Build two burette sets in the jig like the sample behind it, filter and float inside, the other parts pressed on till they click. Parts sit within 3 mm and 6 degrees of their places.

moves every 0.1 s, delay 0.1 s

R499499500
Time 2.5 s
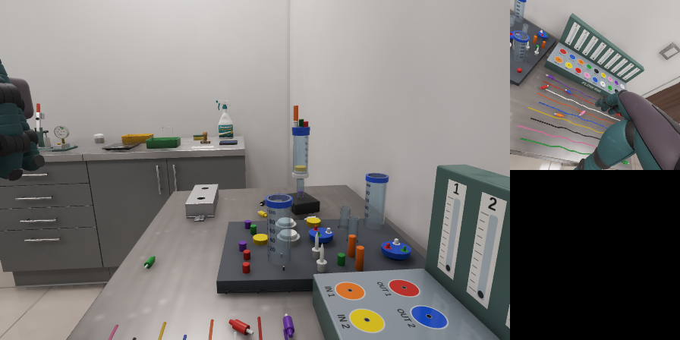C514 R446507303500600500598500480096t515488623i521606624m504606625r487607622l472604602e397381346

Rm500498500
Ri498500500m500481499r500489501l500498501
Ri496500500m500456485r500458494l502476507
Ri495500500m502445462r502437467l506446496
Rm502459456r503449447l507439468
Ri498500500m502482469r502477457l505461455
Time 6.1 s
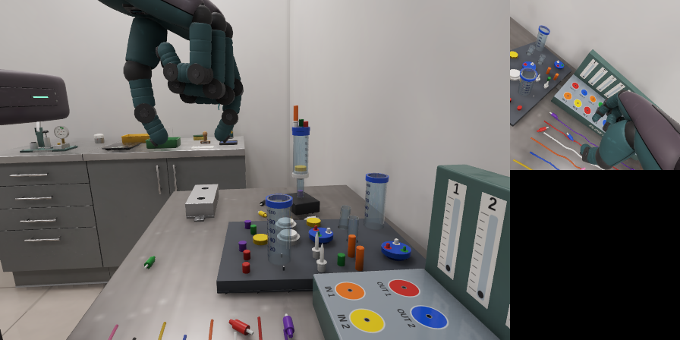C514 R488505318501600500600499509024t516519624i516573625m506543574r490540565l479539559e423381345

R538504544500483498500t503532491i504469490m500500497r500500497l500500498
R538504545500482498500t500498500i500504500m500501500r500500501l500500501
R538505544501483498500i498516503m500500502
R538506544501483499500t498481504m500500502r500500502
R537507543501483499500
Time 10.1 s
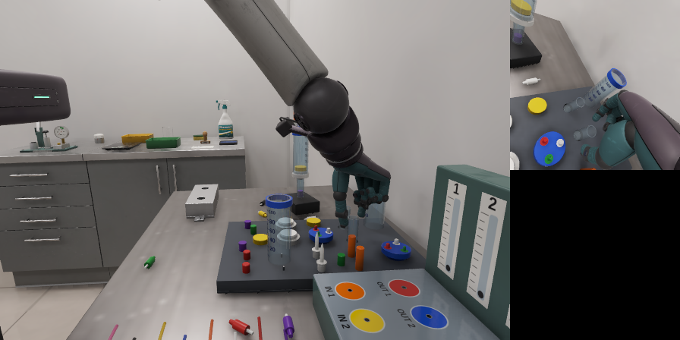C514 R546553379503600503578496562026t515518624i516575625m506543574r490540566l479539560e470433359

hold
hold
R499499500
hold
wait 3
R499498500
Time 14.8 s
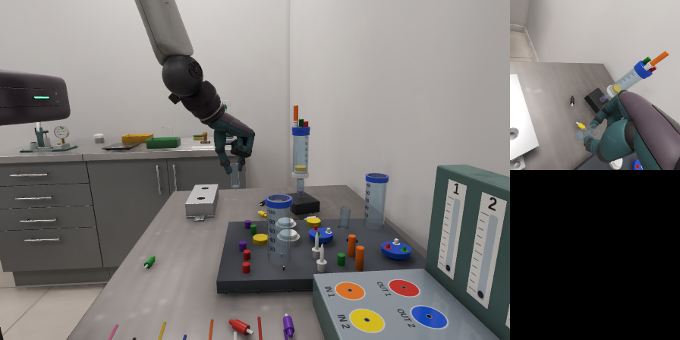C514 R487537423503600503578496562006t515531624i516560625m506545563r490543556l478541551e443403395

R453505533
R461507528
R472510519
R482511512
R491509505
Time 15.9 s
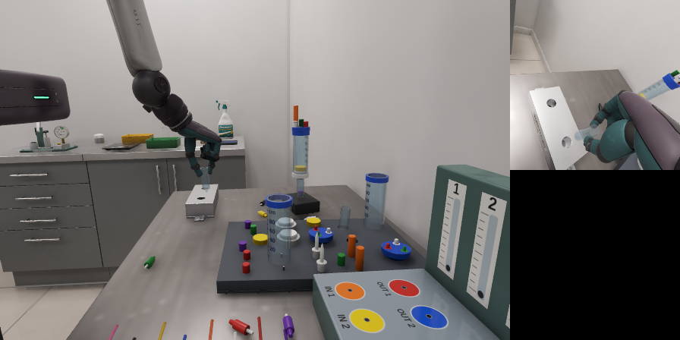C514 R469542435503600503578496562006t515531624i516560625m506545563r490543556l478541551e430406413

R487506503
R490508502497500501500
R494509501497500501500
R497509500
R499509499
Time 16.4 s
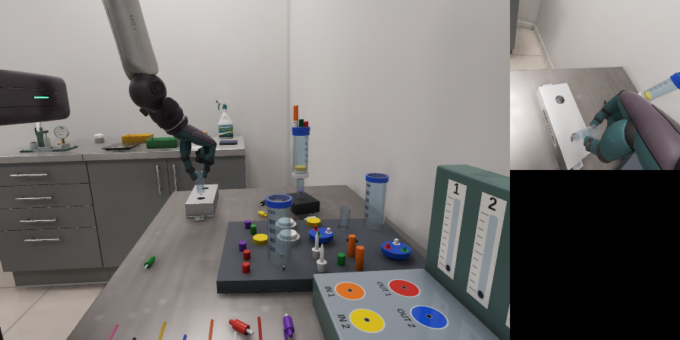C514 R466545436502600499578499562006t515531624i516560625m506545563r490543556l478541551e427407416

R499509499
R499511499
R499512499
R499509499
hold
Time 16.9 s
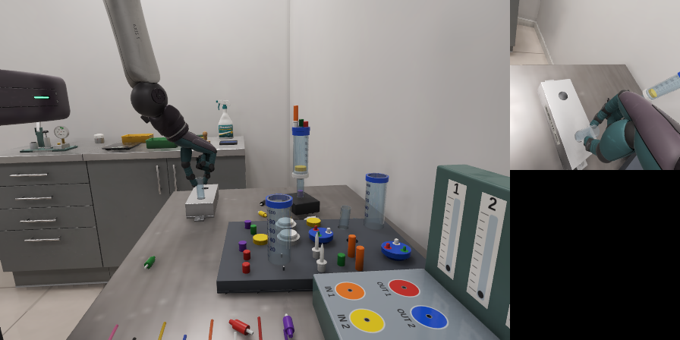C514 R466549436501600498578500562006t515531624i516560625m506545563r490543556l478541551e428411419

hold
hold
R498500503
R497498505
R496498504
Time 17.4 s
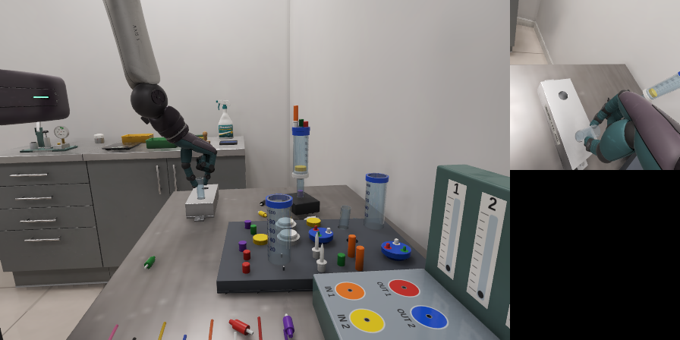C514 R466549436502600498578500562006t515531624i516560625m506545563r490543556l478541551e429412419

R495499500
R496500495
R498501492
R501501492
R504500493
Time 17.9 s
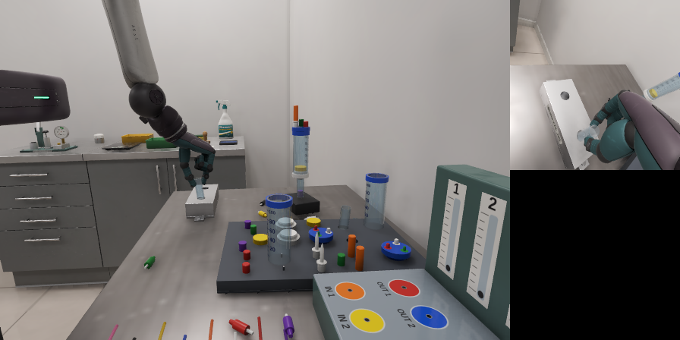C514 R465549436502600498578500562006t515531624i516560625m506545563r490543556l478541551e428411419

R505501497
R505501500t503515495
R503501504
R501502505
R498502503e496503506
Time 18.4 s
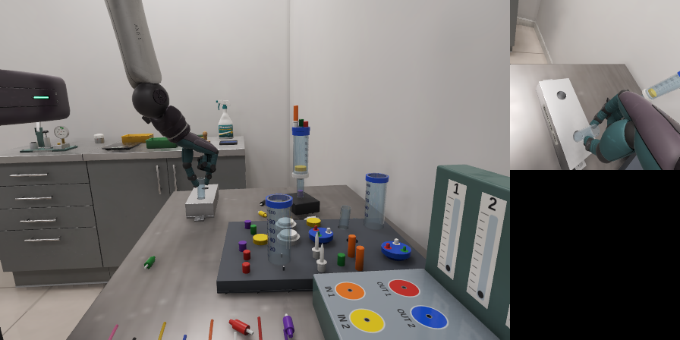C514 R467549436501600498578500562006t516532624i516560625m506545563r490543556l478541551e429412418

R496502499e497503505
R496501498e498502504
Re499501502
hold
hold
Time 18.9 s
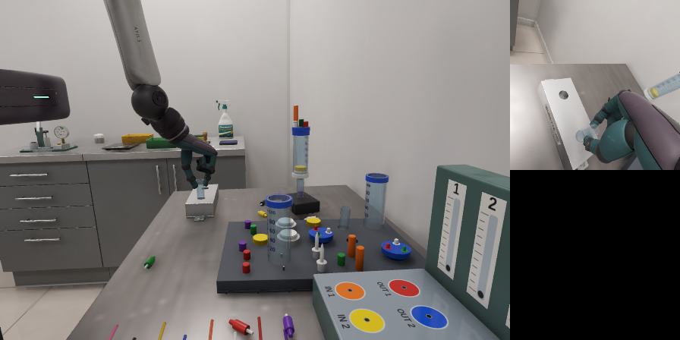C514 R466550436501600498578500562006t516532624i516560625m506545563r490543556l478541551e429412420

hold
hold
R499504499
R499508499
R499512499
R499513499t500511497i502489496
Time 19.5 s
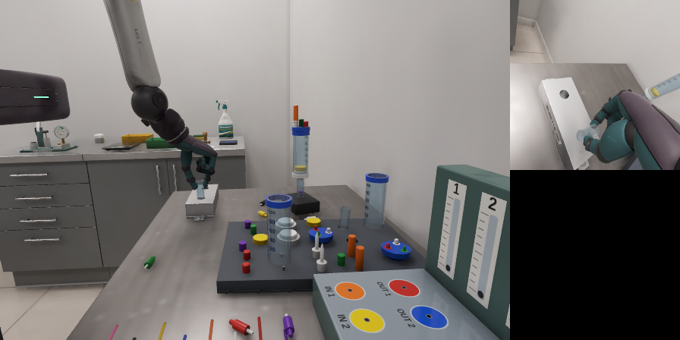C514 R466552436501600498578500562006t516532624i516560625m506545563r490543556l478541551e429414420

Rt500504499i501496499
R499505500t500499500i500501500
Rt500497500i499503500
Rt500495500i499505500
R499500499t500493500i500507500m500499505r500498504l500499502
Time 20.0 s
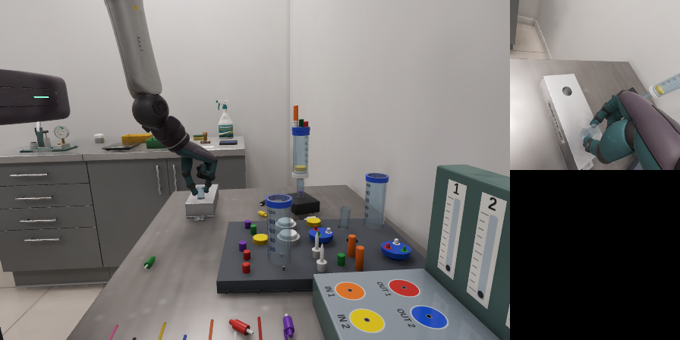C514 R466555436501600498578500562009t516530624i515563625m506545563r490543556l478541551e430417422

Rt500496500m500499504r500499503l501498505
Ri500503500m500499508r500498507l500499504
R499498499m500500506
R499491499m500500503r500500504l500500502
R499482499m500500502r500500502
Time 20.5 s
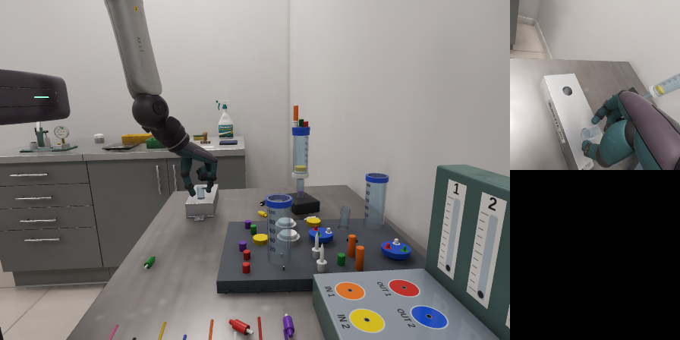C514 R466555436501600498578500562017t516524624i515569625m506543570r490541563l478540556e430417422

R500471498m500500502r500500502
R502463495501500500500l500500502
R507465489m500500502r500500502
R513472480
R522486469501500499500l501500501e519489472
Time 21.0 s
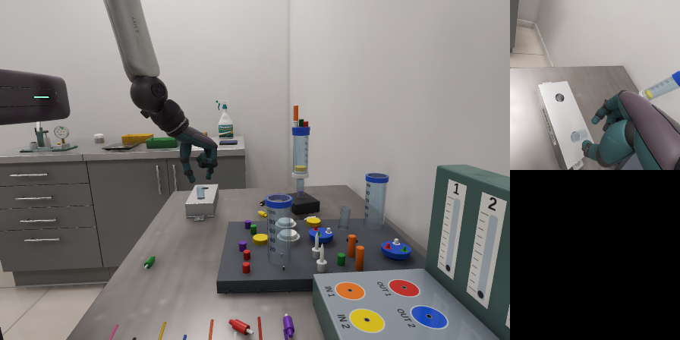C514 R467545435502600499578499562017t516524624i515570625m506543573r490541566l478540558e428407415

R530498459e531500470
R535509451502500499500e541511468
R538516448t500503501i500497500
R539521446502500499500t500503500i501495499r500500499
R538523448i500497500
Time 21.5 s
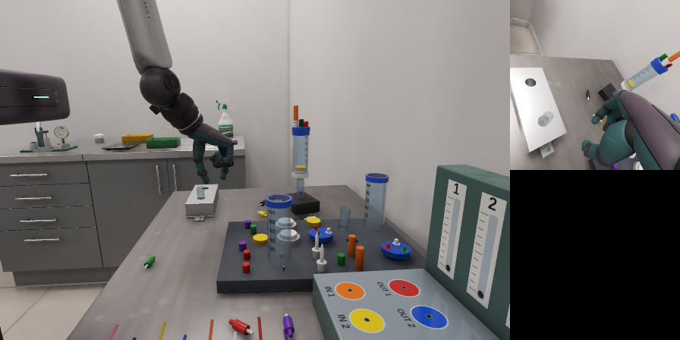C514 R479544420502600500578498562016t516525624i515569625m506543574r490541566l479540559e440407403

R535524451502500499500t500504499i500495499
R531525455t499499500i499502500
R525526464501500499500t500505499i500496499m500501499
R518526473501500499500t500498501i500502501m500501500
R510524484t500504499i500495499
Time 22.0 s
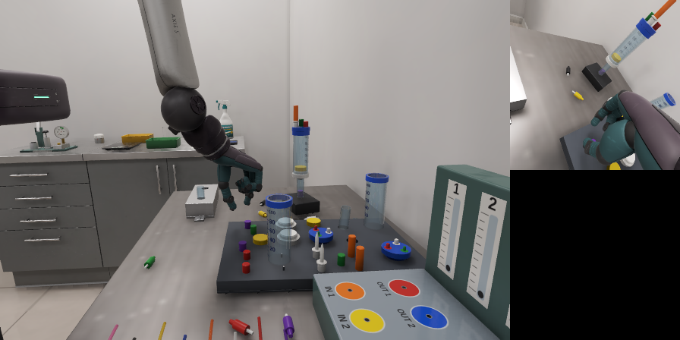C514 R494554401503600503578496562011t515528624i515565625m506543574r490541566l479540559e457417389

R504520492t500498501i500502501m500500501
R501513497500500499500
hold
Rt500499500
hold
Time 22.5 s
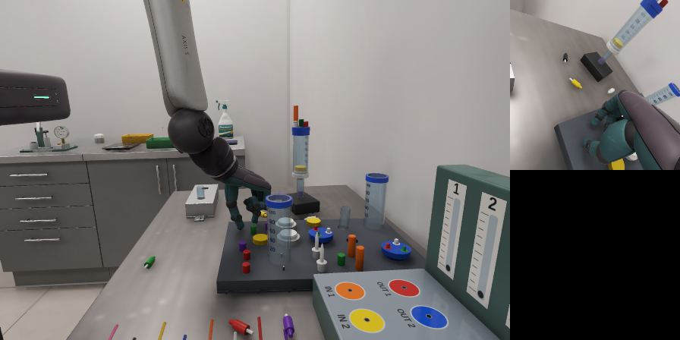C514 R496561398504600503578495562012t515528624i516566626m506544574r490541566l479540559e462425387

hold
R499493499500498500500
R499487499500496500500t500498500i500502500e496489497
R501482499500490500500
R503480498500483500500
R507482497500478500500i499501500
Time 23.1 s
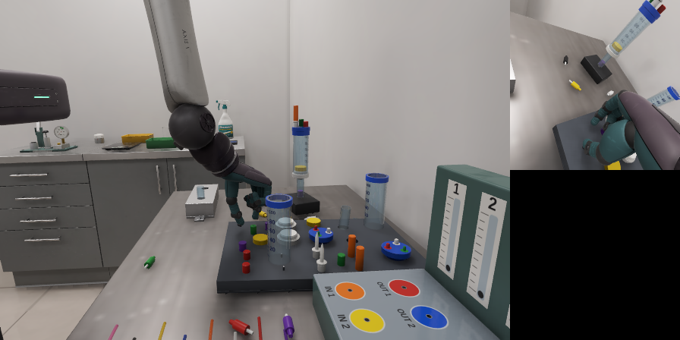C514 R497558398504600503575495565014t515526624i516567626m506544574r490541566l479540559e461423386

R511484496501476500500
R514490494500476500500
R516495493500476500500
R516502493500475500500
R515508493500475500500
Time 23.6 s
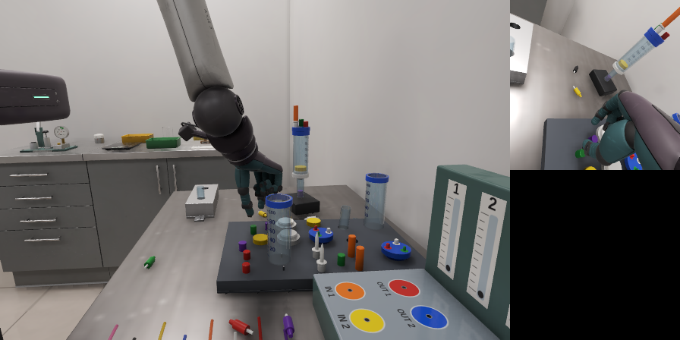C514 R502553397503600504551495586015t515526624i515568626m507544574r490541566l479540559e462420377

R512513494500476500500
R509516495500479500500
R505517496500485500500
R502517498
R499512499
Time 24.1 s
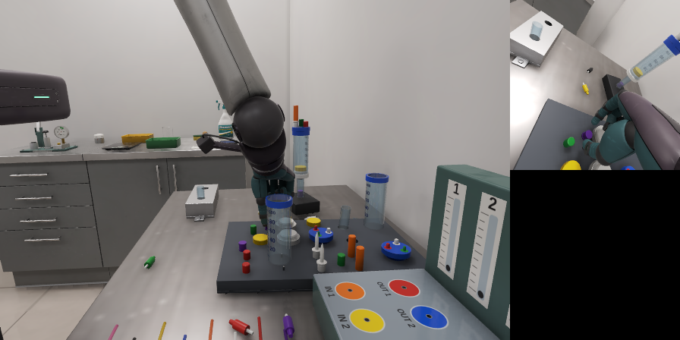C514 R507558395502600505523495597015t515526624i515568626m507544574r490541566l479540559e466429375

hold
hold
hold
hold
R500499499t500503500i500495499
R501499500t500507499i501491498m500500498r500500498l500500499
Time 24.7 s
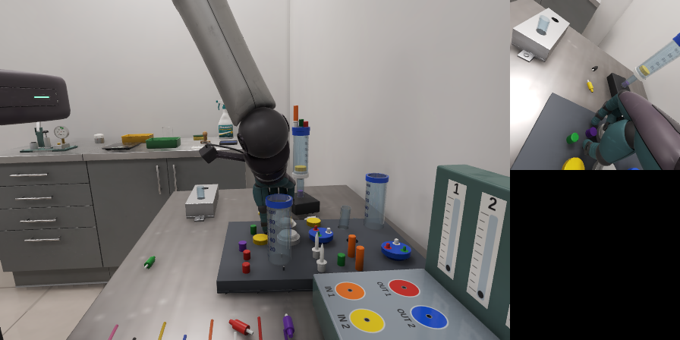C514 R507561395501600505520495598015t515526624i515568626m507544574r490541566l479540559e468432375

Rt500505500i501494500m499500500r500500501l500499500
Rt500504500m500500501r500500501
Ri500498501l500500501
R499499499t500503500i500495500
Rt499504500i500495500
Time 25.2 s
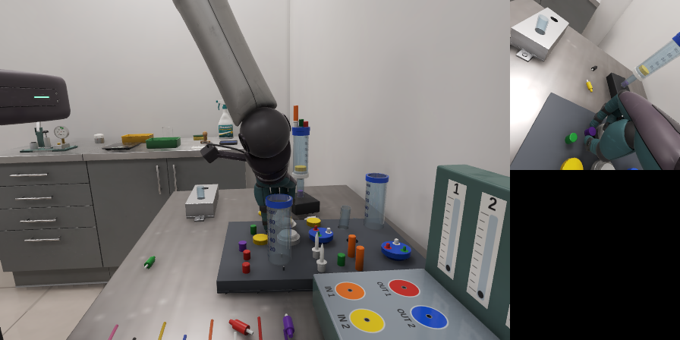C514 R507561395501600505520495598005t515532624i516560626m506544574r490540566l479539559e468432375

Rt499500500i500497500
Rt501505498i501494497m500500499r500500499l500500499
Rt502511496i502488495m500500497r500500497l500500497
Rt503516495i503486494l501500497
R499498499t502516495m500500497r500500497
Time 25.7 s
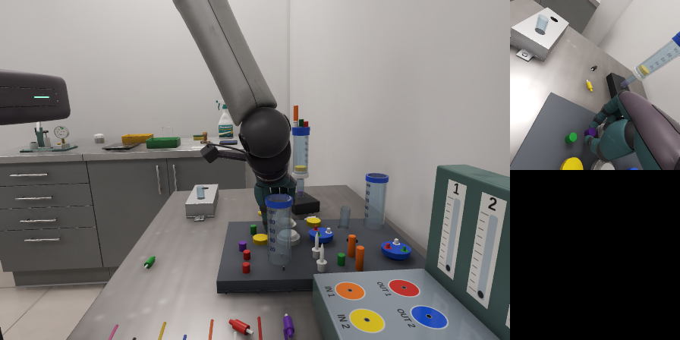C514 R508561395501600505520495598002t515533624i516557625m507544573r490541564l478539558e468432375

R498493500i502487495m500500497r500500497l501501498
R496486503m500500497l501501498
R489479511m500500497r500500497l500500498
R480476521m500500497r500500497l500500498
R471475533
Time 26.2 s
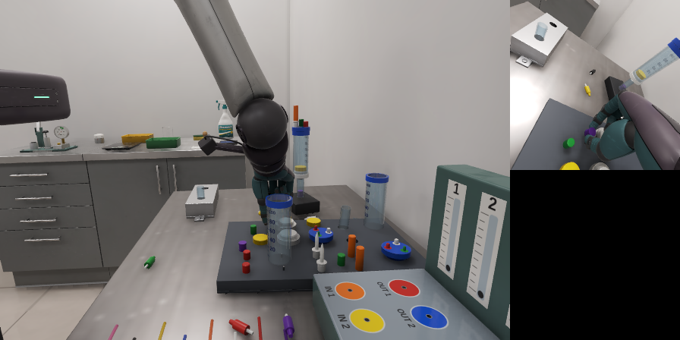C514 R506557397502600505520495598002t515534624i516557625m507544568r490540560l479540554e466429376

R463475541m500500497r500501497l500501498
R459478546
R456480548m500500497l500501498
R455483549r499501499
R455485550500500501500e478480525
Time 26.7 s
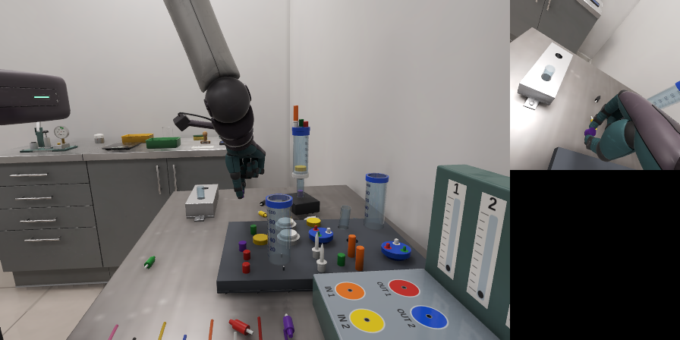C514 R491548414502600505520495598002t515534624i516557625m507544564r490541557l478541552e459417383

R456488549m500501499r499501499e478483526
R458490546
R463493540
R468497533
R476501525
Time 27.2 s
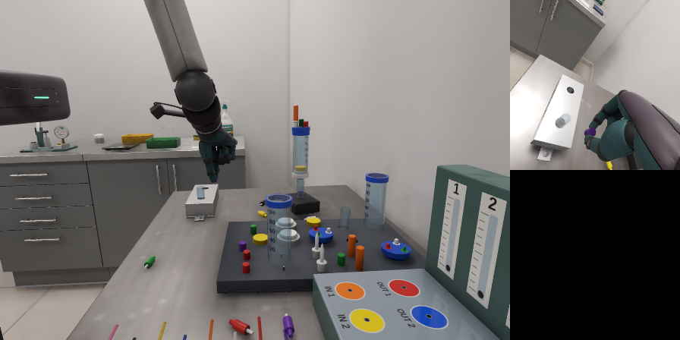C514 R474544432501600505520495598002t515534624i516557625m507545563r490542556l478541551e450410392

R483504517
R489504510
hold
hold
hold
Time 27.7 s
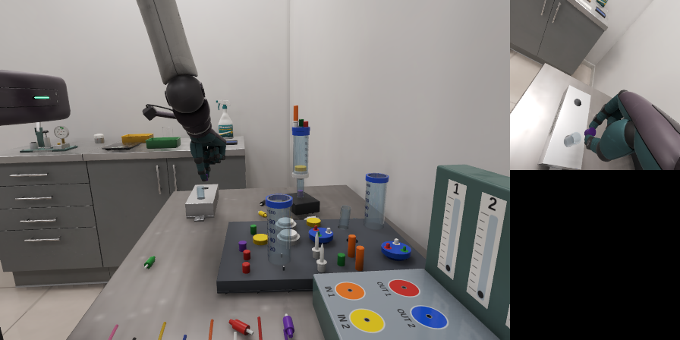C514 R469546438501600505520495598002t515534624i516557625m507545563r490542556l478541551e448410397

hold
R495500497500500499500
R491501494
R489504493
R490506494501500499500
R493508496
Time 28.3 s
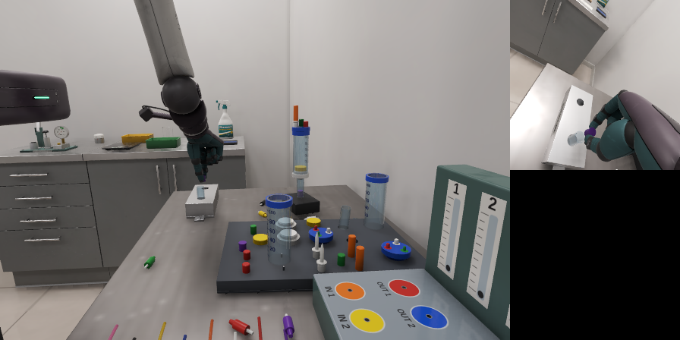C514 R467546437501600505520495598002t515534624i516557625m507545563r490542556l478541551e447410398

R496508498
R498507499t503515495r500501499
R499506499
R499504499
hold
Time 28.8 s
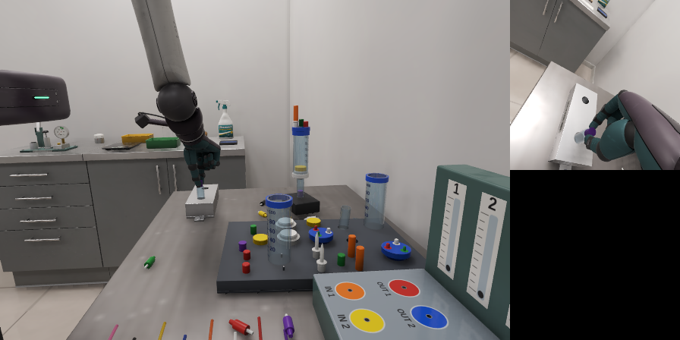C514 R466549436502600506520494598002t515534624i516557625m507545563r490543556l478541551e448413399

hold
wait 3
R499500499
hold
hold
hold
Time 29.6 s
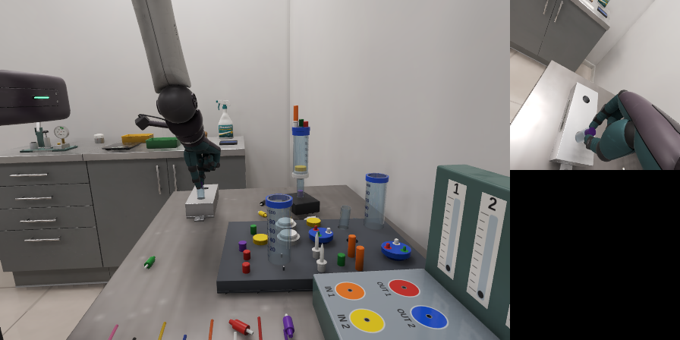C514 R466550436502600506520494598002t515534624i516557625m507545563r490543556l478541551e449414399

Rt501508498i501494498
Rt500499500i500499500
Rt500498500i500502500
Rt500496500i499504500
Rt500495500i499507500m500500502r500499502l500499502
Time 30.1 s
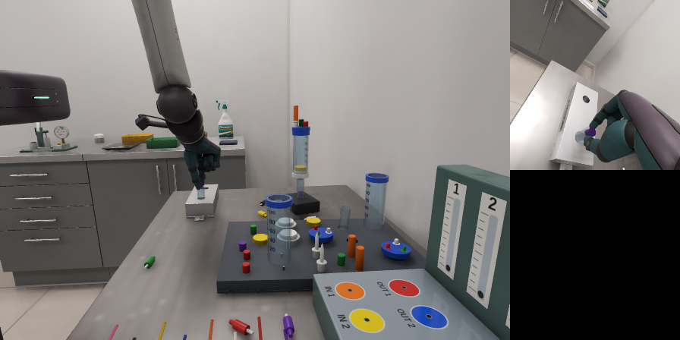C514 R466550436502600506520494598006t515531624i516559625m507545563r490543556l478541551e449414399

Rt500495500i499507500m500501504r501497503l501497503
Rt500498500m500500505r500498506l501498505
Ri500502500m499498508r500499504
R499497497m499498506
R501492495500501500500r500500502l500500502
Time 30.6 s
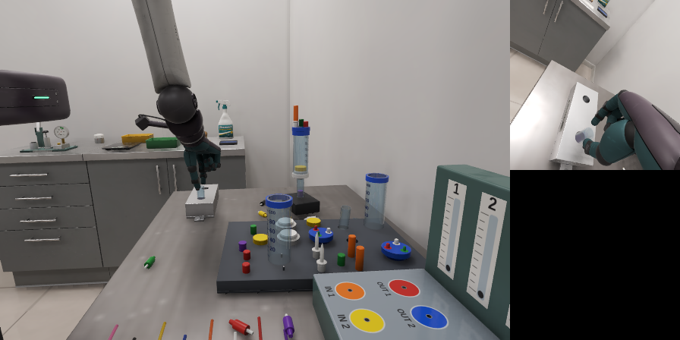C514 R466550436502600506520494598013t515527624i515567625m506544570r490540561l479539556e449414399

R506487487500504500500t500497500i500503500m500500502r500500502
R513483477500508500500m500500502r500500502l500500502
R522481466500512500500i500502500r500500502
R530480457500516500500r500500502l501500502
R538481453500518500500r500500502e501485474
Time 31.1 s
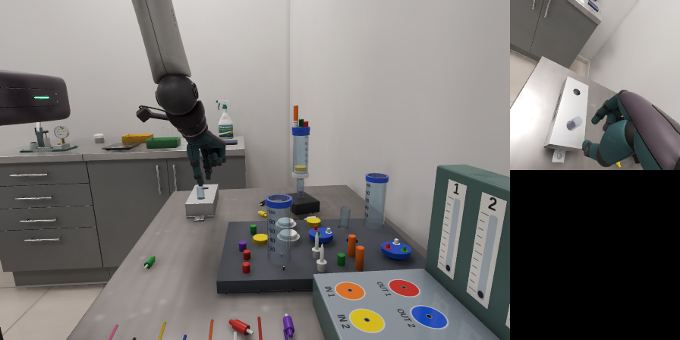C514 R471545428502600505529494596017t515524624i515569625m506543574r490540564l478539558e448409395

R543482451500520500500l500500501
R547484452500520500500
R551485454500521500500
R555486457500521500500
R557488461500521500500
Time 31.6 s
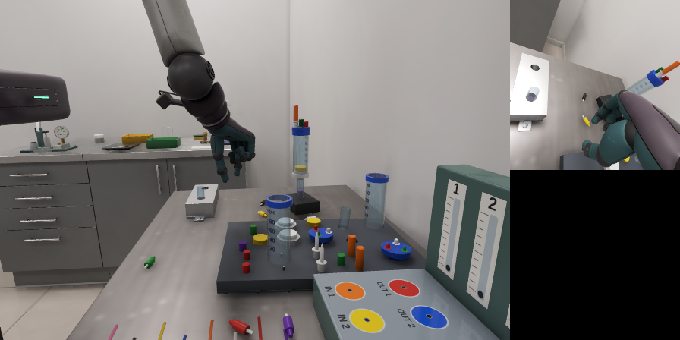C514 R490538410503600505554494584017t515524624i515569625m506543574r490540566l478539560e450405384

R559490464500520500500e508504484
R561493468499520500500
R563496472499520500500
R565500476500521500500
R566504479500521499500
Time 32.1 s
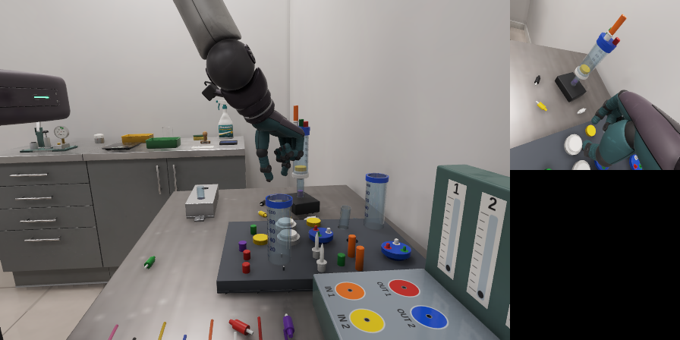C514 R515536398504600503575495566017t515524624i515569625m506543574r490540566l478539560e453406376

R566510484500521499500
R563518489500520499500
R557527493500519499500
R545534496500517499500e522546507
R530537499500515499500e517544516
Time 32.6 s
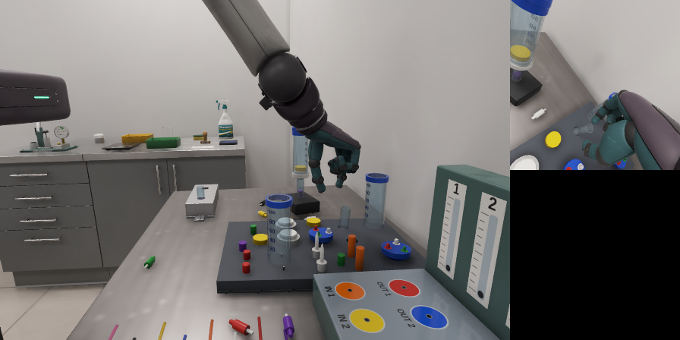C514 R541542393504600502591495542017t515524624i515569625m506543574r490540566l478539560e462419373

R516535501500510500500e511537521
R507529501e507530520
R502520501e504521515
R500511500500501499500e502512508
hold
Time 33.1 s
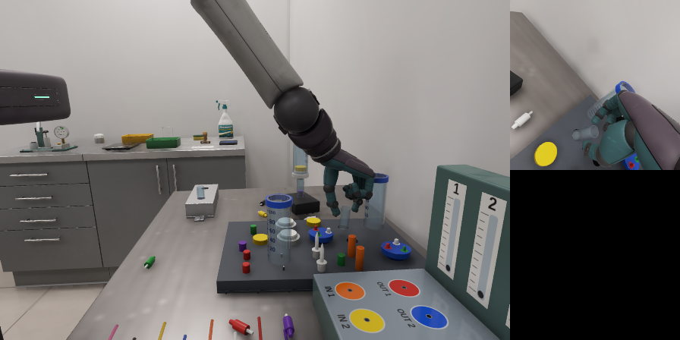C514 R547555393504600502595496531017t515524624i515569625m506543574r490540566l478539560e467432379

hold
R498500499
hold
Rt500499500
R498499499t500504499i500496499
R497499499t500504500i500496500
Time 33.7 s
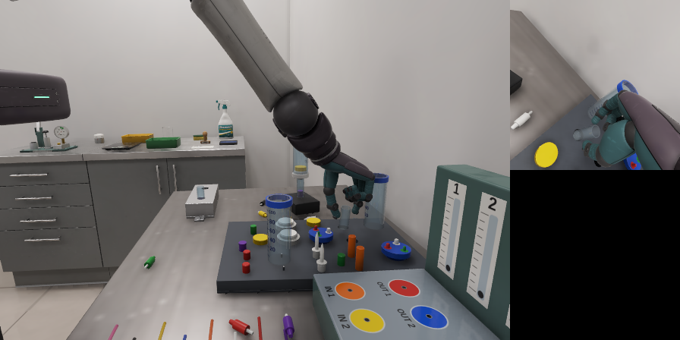C514 R547555393505600502595495531017t515524624i515569625m506543574r490540566l478539560e467434380

hold
Rt500502501i500497501
Rt500503500i500496500
Rt500503500i500495500
Rt500504500i500494500
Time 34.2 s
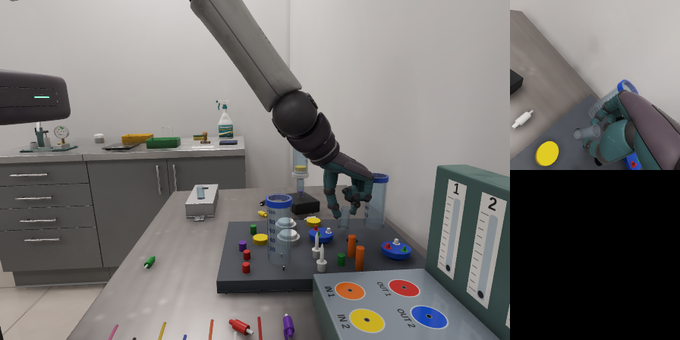C514 R547555393505600502595495531010t515529624i516564626m506543574r490540566l478539560e467434380

Rt500501500i500497500
Rt500504499i500495498
Rt501511497i502490496m500500497r500500497l501501498
Rt501516495i502486495
Rm500500497r500500497l501501497
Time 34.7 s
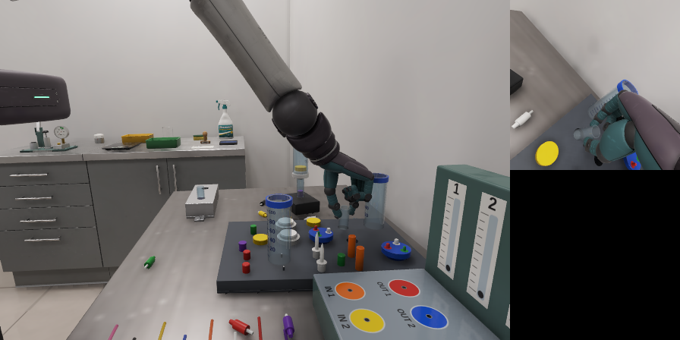C514 R547555393505600502595495531007t515530624i516560625m506543574r490540565l479539559e467434380

Rt501516495i502486495m500500497r500500497e503500487
Rm500500497l500500498e505499474
Rt502515496m500500497r500500497l500500498e506500468
Re505501471
Rm500500497r500501497l500501498e504502475
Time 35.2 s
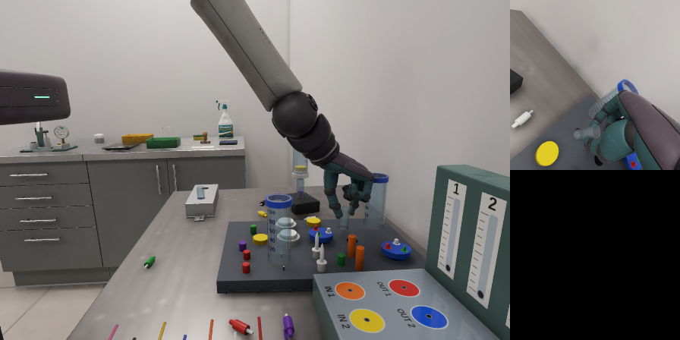C514 R547555393505600501595495531006t514531624i516560625m506544569r490540561l479540555e468433375

Re503502479
Rt502515495m500500497r500501497l500501498e502502482
Re502503484
Rm500501498r500501498l500501498
R499499499e502503488
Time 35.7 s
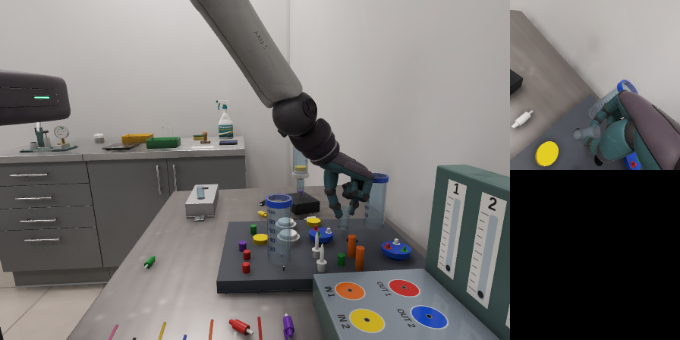C514 R547555393505600502595495531005t515532624i516560625m506544565r490542557l478541552e469433367

Re502503489
hold
Re501503490
hold
R498497499e500501491
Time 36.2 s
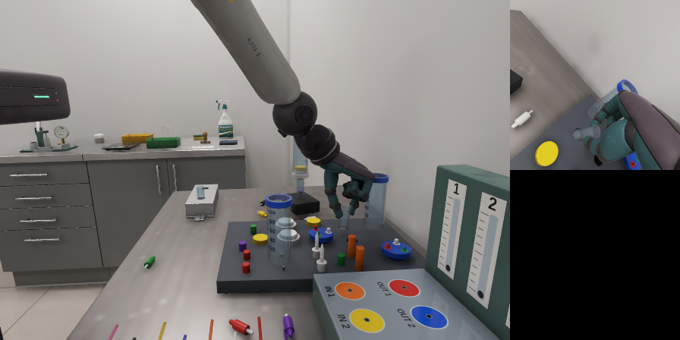C514 R547555393505600502595495531006t515532624i516560625m506545564r490542556l478542551e470434363

R498490499e498494494
R499479499e495485498
R497464499499500500500e490472503
R493452498e484460507
R483448499498500500500e479453509
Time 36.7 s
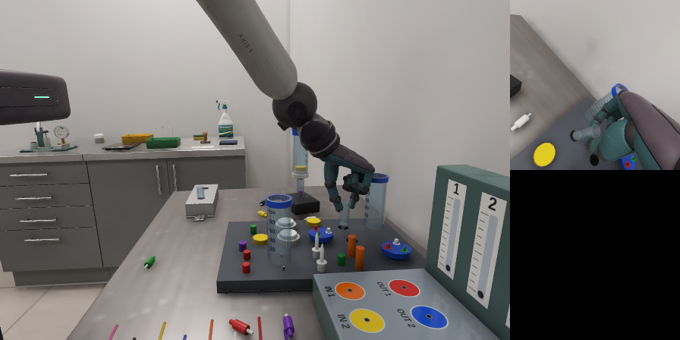C514 R547550393505600501595495531006t515532624i516560625m506545564r490542556l478542551e468430361

R472450501498500500500
R457460507497500500500
R446471515497500499500
R438482524497500499500
R436490530497500500500
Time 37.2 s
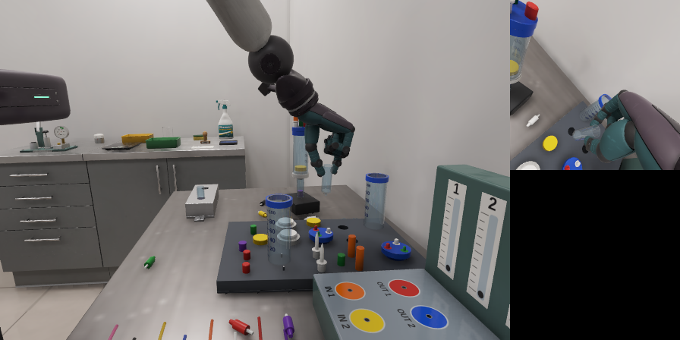C514 R535532394506600498595495531006t515532624i516560625m506545564r490542556l478542551e458410365

R436496534496500500500
R437499537496500500500
R439502540
R440503542497500500500
R442505544497500499500
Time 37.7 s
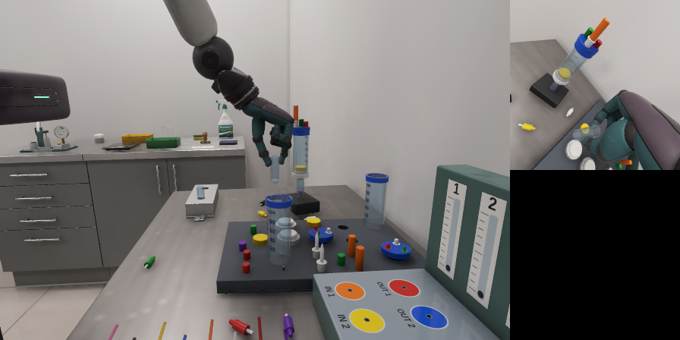C514 R510530408506600494595496532006t515532624i516560625m506545564r490542556l478542551e446400383

R444506547496500499500
R446507549496500499500
R447508550496500500500
R449509552497500500500
R451510553497500500500
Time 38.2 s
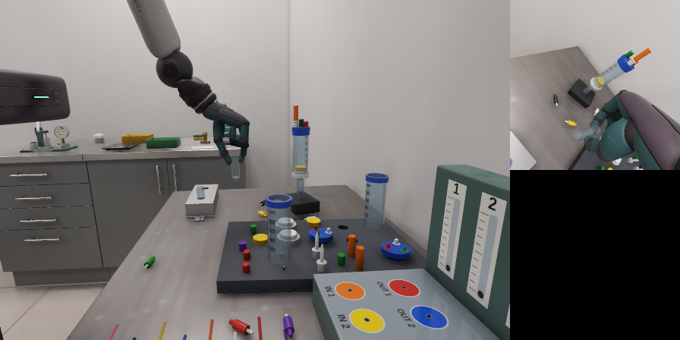C514 R487533427507599489595496532006t515532624i516560625m506545564r490542556l478542551e431400405

R456511555497500499500
R462511555497500499500t503515495m500500499r499501500
R471512550497500499500
R480512542
R489513530498500500500
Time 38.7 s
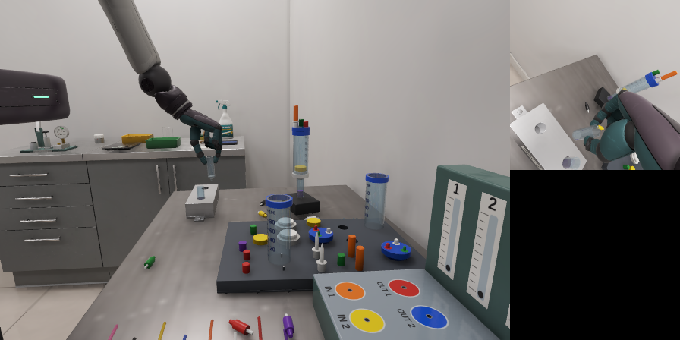C514 R470538448509599485595497532006t516532624i516560625m506545563r490543556l478542551e413406423

R495513520
R498509510
R499505504
R499501501501500500500
hold
